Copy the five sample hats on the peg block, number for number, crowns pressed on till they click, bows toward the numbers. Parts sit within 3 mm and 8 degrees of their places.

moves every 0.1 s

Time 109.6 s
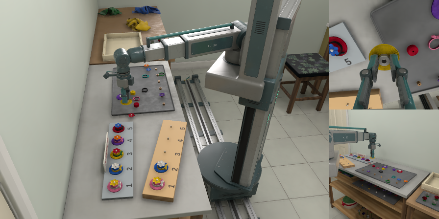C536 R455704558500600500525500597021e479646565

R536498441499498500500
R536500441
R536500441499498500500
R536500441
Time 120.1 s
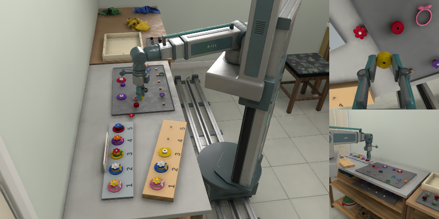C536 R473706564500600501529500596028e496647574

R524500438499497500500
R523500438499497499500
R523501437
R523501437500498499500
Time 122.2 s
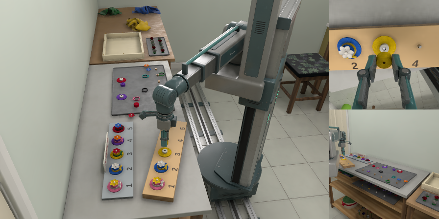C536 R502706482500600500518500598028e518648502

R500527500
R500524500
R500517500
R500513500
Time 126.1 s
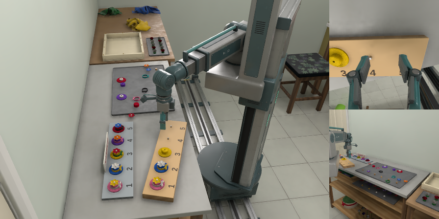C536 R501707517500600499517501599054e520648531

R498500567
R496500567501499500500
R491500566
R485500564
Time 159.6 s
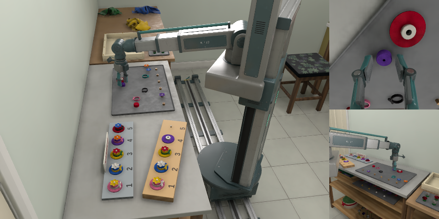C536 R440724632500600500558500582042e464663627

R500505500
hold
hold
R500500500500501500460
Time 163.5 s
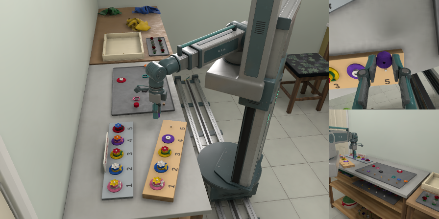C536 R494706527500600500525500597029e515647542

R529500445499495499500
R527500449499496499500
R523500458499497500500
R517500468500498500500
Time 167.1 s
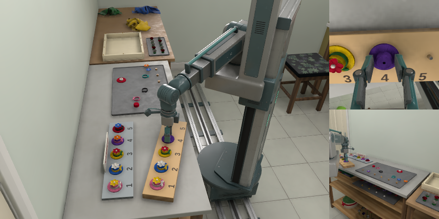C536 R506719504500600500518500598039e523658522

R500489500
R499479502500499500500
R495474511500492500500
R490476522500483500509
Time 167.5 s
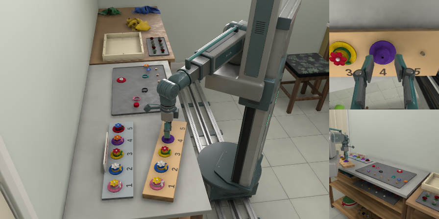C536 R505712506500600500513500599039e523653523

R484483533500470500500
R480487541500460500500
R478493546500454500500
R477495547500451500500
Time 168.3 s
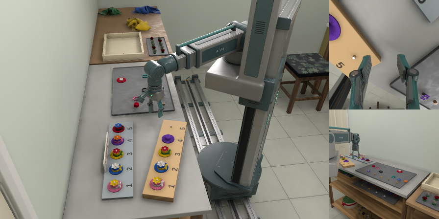C536 R491707537500600499420501560048e512648548

R477500548501451501500
R477500547500451500500
R477501547500451500500
R477501547500450500500
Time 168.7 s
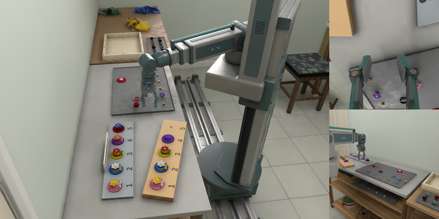C536 R483708553501600499400501505048e506648562

R477504547501450501500
R477506547501451501500
R477510546501451501500
R477512546500451501500
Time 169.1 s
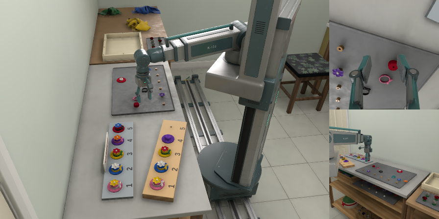C536 R475710570500600500414500448048e500650575

R477514546500450500500
R478514546501451500500
R479512544501455500500
R480509541501462501500
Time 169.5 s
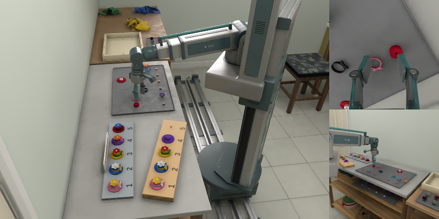C536 R468715586501600500455500411048e493654588

R483505534500471501500
R487503526500479501500
R493501515500488500500
hold
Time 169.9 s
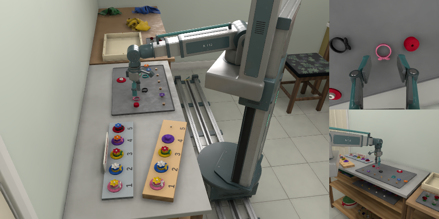C536 R463716594500600499478499402048e488655596

hold
R500500500
hold
R500502500
R500510500
R500519499
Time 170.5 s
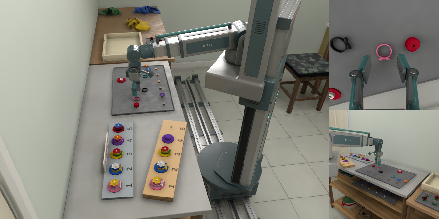C536 R463716594500600500478500402048e488656596

R500524499
R500524499
R500517500
R500511500
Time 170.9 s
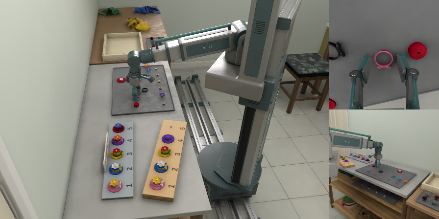C536 R463724594500600500478500402048e488663596

hold
hold
hold
R500500500500500500460
R500500500500500500460
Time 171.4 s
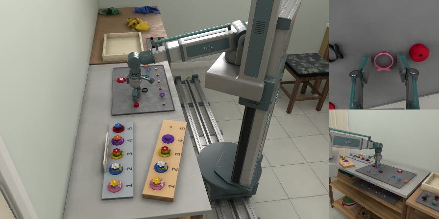C536 R463726594500600500478500402048e488663596

R500500500500500500460
hold
R500500500500500500460
hold
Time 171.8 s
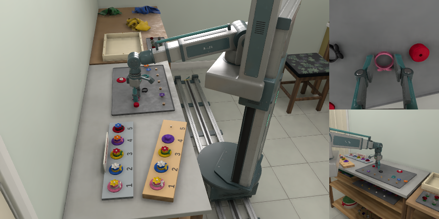C536 R463726594500600500478500402035e488663596

hold
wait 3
R500489500
R500478499500501500500
R503468495500508500500
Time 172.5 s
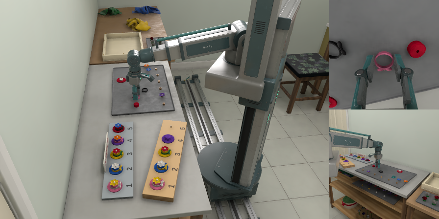C536 R463721594500600500477500403035e488661596

R506465488500517500500
R512466477500530500500
R516470467500540500500
R520477459500547500500
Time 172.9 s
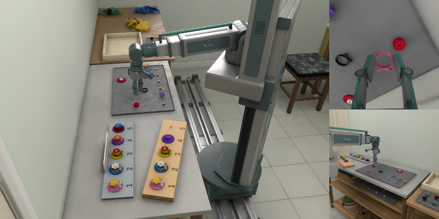C536 R467710586500600500444500417035e492651591

R522483454500549500500
R523491452500549499500
R524495451499549500500
R524499451499549500500
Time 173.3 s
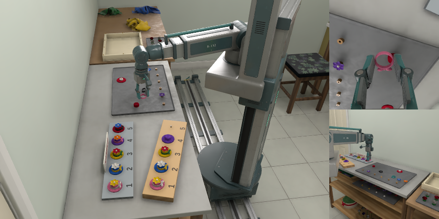C536 R475706569500600501407500462035e498647577

R524500451499550500500
R524500451499550499500
R524500451499550499500
R524500451499549500500
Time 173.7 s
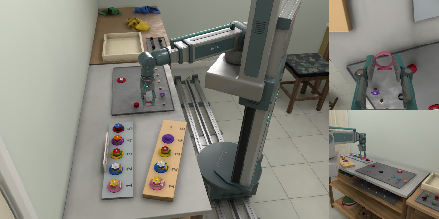C536 R483706552500600500402500521035e505647564

R524500451500549500500
R524500451500549500500
R524500451499550499500
R524500451499550500500
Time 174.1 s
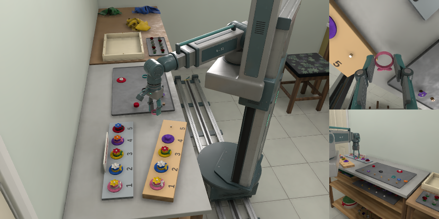C536 R492706535500600501430499572035e512647549

R523500451499550500500
R523500451499549500500
R523500451499548499500
R523500453499544499500
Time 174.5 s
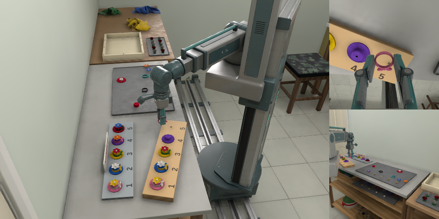C536 R499706517500600500481500598035e518647535

R521500457500539500500
R517500464500530500500
R513500473499521500500
R508500484499512500500
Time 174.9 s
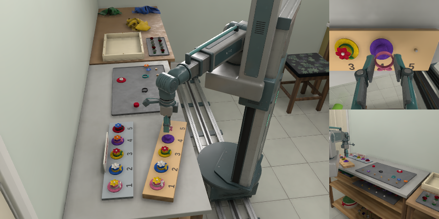C536 R505706505500600500516500599035e522647524

hold
hold
hold
R500510500
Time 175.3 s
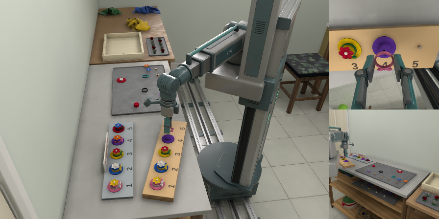C536 R506706504500600500518500598035e523647522

R500519500
R500524500
R499521500
R500516500
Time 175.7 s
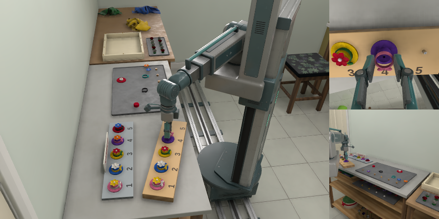C536 R506714504500600500518500598035e523653522

R500512500
R500511500
R500511500
R500510500
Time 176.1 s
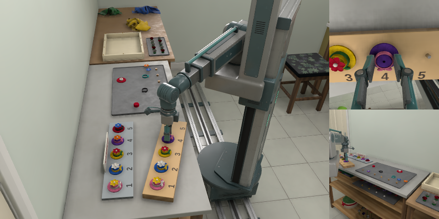C536 R506718504500600500518500598035e523657522

R500508500
R500505500
hold
hold
R500501500500500500510
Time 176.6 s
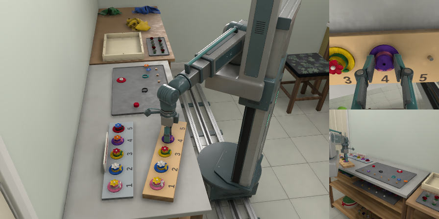C536 R506719504500600500518500598035e523658522

hold
hold
hold
hold
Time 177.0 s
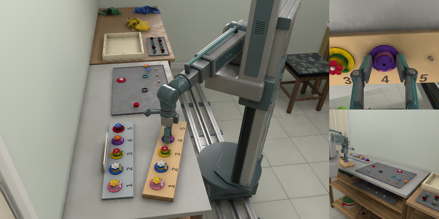C536 R506719504500600500518500598045e523658522

hold
R500489500
R499479503
R497472515
R494473531
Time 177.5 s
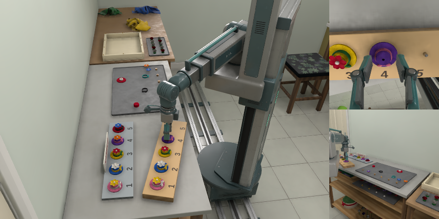C536 R505714505500600500518500598045e523654523

R491479548
R489485559
R488492565
R488497567
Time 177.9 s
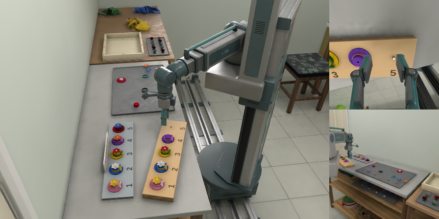C536 R502708524500600499518501598045e521649540

R487499567
R486500567
R481500565
R475501564501500500500
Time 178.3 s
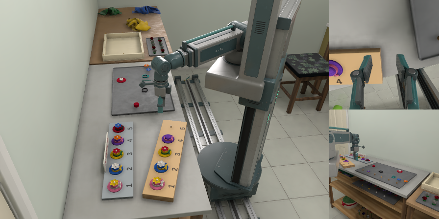C536 R498707547500600499518501598045e519648560

R472501563
R473501564
R476500565
R480500566
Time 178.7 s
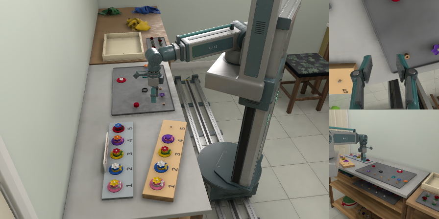C536 R489707570500600499518501598045e512648577

R483500567
R486500567
R490500568
R493500568
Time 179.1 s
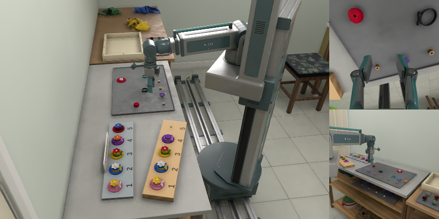C536 R484707593500600499518501598045e509648596

R497501569
R499501569
R500501569
R498500569
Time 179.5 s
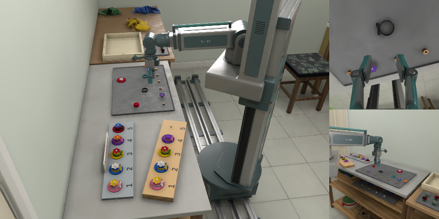C536 R484707617500600499518501598045e509648614

R494500568
R490500568
R487501568
R486501568
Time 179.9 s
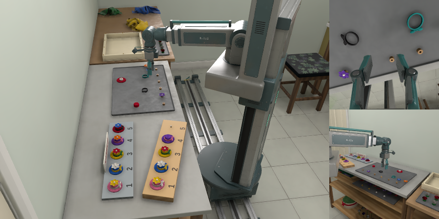C536 R482707640500600499518501598045e506648633

R486504568
R486507568
R486511567
R487513566
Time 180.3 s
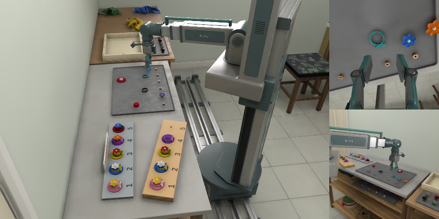C536 R478709664500600499518501598045e500650653

R488513563
R489511559
R490508549
R492504538
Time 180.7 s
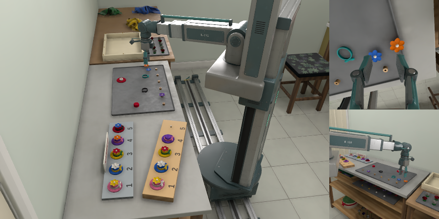C536 R474714685500600499518501598045e495654671

R496502522
R498500510
R500500502
hold
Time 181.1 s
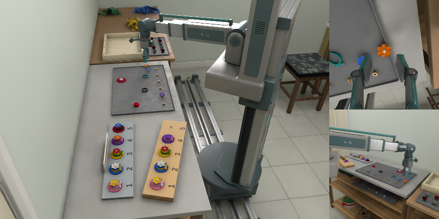C536 R473714690500600500518500598045e493654676

hold
R500510500
R499520500
R499526500
R500524500
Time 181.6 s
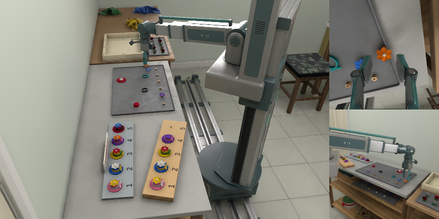C536 R473719690500600500518500598045e493659676

R500516500
R500510500
R500505500
hold
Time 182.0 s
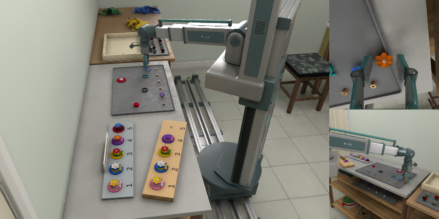C536 R473724690500600500518500598045e493663676

hold
R500500500500500500460
R500500500500500500460
R500500500500500500460
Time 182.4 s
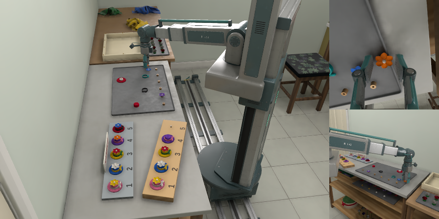C536 R473724690500600500518500598037e493663676

R500500500500500500460
hold
hold
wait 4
R500489500
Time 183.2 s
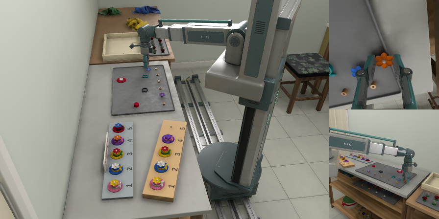C536 R473724690500600500518500598033e493663676

R500478498
R502464491500501500500
R504459480500502500500
R507461464500503500500
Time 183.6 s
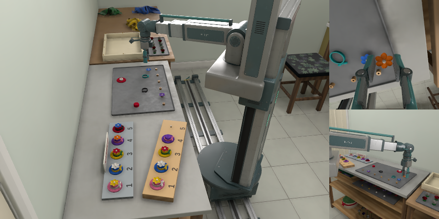C536 R473712686500600500520500598033e494654674

R510468449500504500500
R512478439500505500500
R513487433499505500500
R513494432499506500500
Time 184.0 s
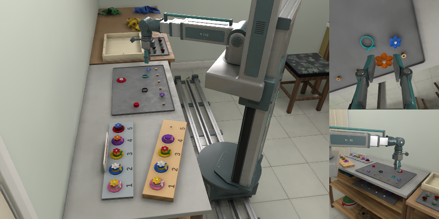C536 R477704665500600500525500597033e499646656

R513498431499506500500
R513500431499506500500
R514501431499505500500
R514501431499505500500
